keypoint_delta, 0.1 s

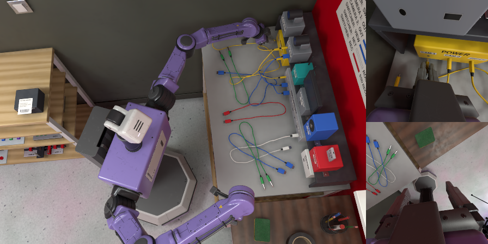R 111 1221 126, 0 100 0, -31 0 -95, 94. L 372 1489 1025, 66 74 15, 7 13 -99, 10. Base. Camera 1528, -6 93 36, 100 7 0

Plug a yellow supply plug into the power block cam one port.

R500500500 L506499499498499513499502494
